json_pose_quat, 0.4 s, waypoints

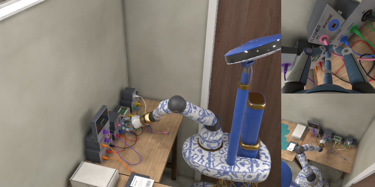R 639 -23 947, 90 -3 -44, -44 -2 -90, 0, tips 0 -6 145, 7 4 145, -7 3 146. Base. Camera 140 1453 2189, 20 -82 -54, -98 -21 -4
{"arm": {"position": [0.639, -0.023, 0.947], "rotation": [0.362, -0.601, 0.599, -0.385], "gripper": 0.000, "thumb": [0.000, -0.006, 0.145], "index": [0.007, 0.004, 0.145], "middle": [-0.007, 0.003, 0.146]}, "base": [0.000, 0.000, 0.000]}

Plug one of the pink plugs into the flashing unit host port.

{"arm": {"position": [0.643, -0.025, 0.946], "rotation": [0.388, -0.584, 0.576, -0.420], "thumb": [0.000, -0.004, 0.144], "index": [0.001, 0.001, 0.142], "middle": [0.000, 0.000, 0.142]}}
